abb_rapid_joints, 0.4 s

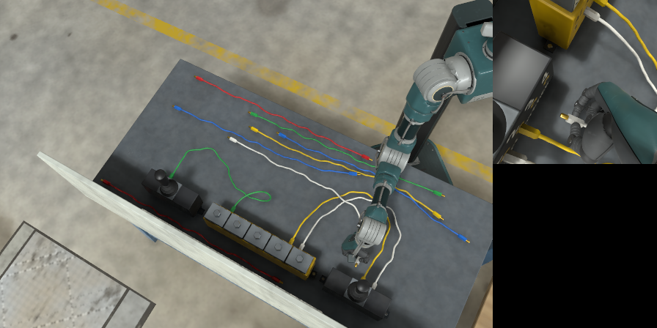R joints 12 14 35 94 -1 -103 105, 438 -464 44, 51 24 -82, -60 -58 -54, 1, tips 15 35 106, 20 57 109, 7 46 62, -10 44 56, -22 42 51. Torso joints 781. Base. Camera 704 -775 1760, -39 1 -92, 23 97 -9
MoveAbsJ [11.5,13.9,34.8,93.8,-1.4,-103.4,105.1], vmax, fine, tool0;
g_MoveTo 1.3;
Set_thumb [14.8,35.2,105.6];
Set_index [20.4,57.4,108.8];
Set_middle [6.7,45.7,62.4];
Set_ring [-9.9,43.6,55.7];
Set_little [-21.9,42.2,50.6];
Set_torso [781.3];
Set_base [0.0,0.0,0.0];

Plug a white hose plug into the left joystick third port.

MoveAbsJ [10.4,14.5,32.6,95.0,-4.8,-104.2,105.9], vmax, fine, tool0;
g_MoveTo 0.5;
Set_thumb [16.5,46.1,99.6];
Set_index [21.0,46.2,101.7];
Set_middle [6.7,45.7,62.5];
Set_ring [-10.0,43.7,55.0];
Set_little [-21.8,42.1,50.0];
